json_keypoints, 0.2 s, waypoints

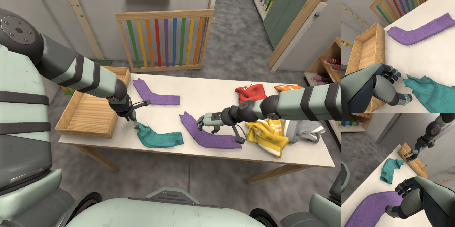R 416 -121 100, 0 2 -100, 22 98 2, 40, tips 13 13 104, 18 65 105, 4 66 105, -11 66 102. L 441 196 81, -26 -24 -93, -78 -52 35, 48, tips 12 -9 104, 18 -70 106, 3 -70 105, -10 -70 102. Base. Head 5 58. Camera 123 6 685, 52 5 -85, 9 -100 0
{"right": {"points": [415.5, -123.1, 219.7, 409.2, -150.4, 99.3, 422.2, -92.0, 100.2], "thumb": [12.6, 13.0, 104.1], "index": [17.8, 65.4, 105.1], "middle": [3.6, 65.5, 105.3], "ring": [-10.6, 66.2, 102.3]}, "left": {"points": [472.7, 224.7, 192.7, 414.6, 178.1, 92.6, 467.7, 214.0, 68.5], "thumb": [12.4, -9.1, 104.5], "index": [17.8, -70.1, 105.5], "middle": [3.4, -70.1, 105.4], "ring": [-10.4, -70.2, 102.4]}, "base": [0.0, 0.0, 0.000], "head": [0.089, 1.014]}

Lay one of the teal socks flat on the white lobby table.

{"right": {"points": [422.2, -149.4, 223.4, 419.0, -177.6, 103.2, 425.2, -119.2, 103.6], "thumb": [12.7, 13.0, 104.1], "index": [17.8, 65.1, 105.0], "middle": [3.5, 65.4, 105.4], "ring": [-10.6, 66.0, 102.3]}, "left": {"points": [471.7, 239.6, 182.5, 420.7, 173.5, 89.7, 458.8, 221.9, 59.6], "thumb": [12.5, -8.8, 104.5], "index": [17.9, -70.6, 105.5], "middle": [3.4, -69.9, 105.4], "ring": [-10.4, -70.3, 102.4]}, "base": [0.1, 0.4, 0.000]}
